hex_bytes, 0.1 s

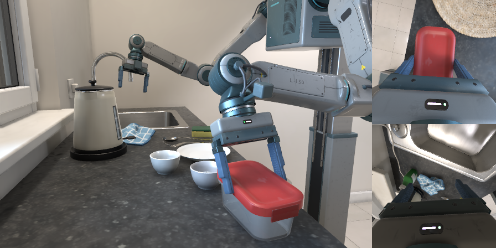R -241 88 1269, -6 94 -33, 82 23 51, 110. L 124 205 474, 18 90 -39, -95 6 -31, 97. Camera 279, 0 20 98, 100 1 0

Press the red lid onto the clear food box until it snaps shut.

8008008008008008000007F080280E7E48447FF3C8
